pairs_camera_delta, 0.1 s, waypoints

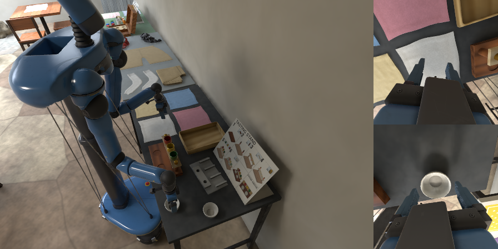R -81 420 1214, 3 73 68, 30 64 -71, 93. L -165 -73 1632, 17 75 64, -13 66 -74, 55. Base. Camera 2015, -3 -73 -68

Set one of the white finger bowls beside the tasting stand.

R: position x=+0 y=+0 z=+0 rotation rx=-0.1 ry=+0.6 rz=+0.5 | L: position x=+0 y=+0 z=+0 rotation rx=+0.0 ry=+0.3 rz=-0.1 | base forward=+0 left=+0 turn_left=+0.0
